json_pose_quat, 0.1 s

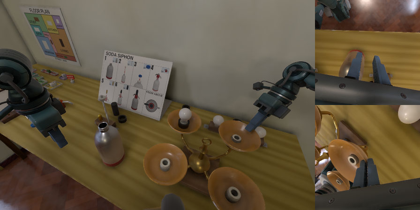R 471 -287 156, -27 43 -86, 40 -76 -50, 4. L 331 301 208, 0 0 -100, 52 85 0, 24. Base. Camera 114 8 529, 77 7 -63, 9 -100 0
{"right": {"position": [0.471, -0.287, 0.156], "rotation": [0.249, -0.936, -0.236, 0.082], "gripper": 0.004}, "left": {"position": [0.331, 0.301, 0.208], "rotation": [0.002, -0.272, -0.962, -0.001], "gripper": 0.024}, "base": [0.000, 0.000, 0.000]}

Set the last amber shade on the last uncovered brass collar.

{"right": {"position": [0.471, -0.287, 0.144], "rotation": [0.250, -0.935, -0.236, 0.082]}}
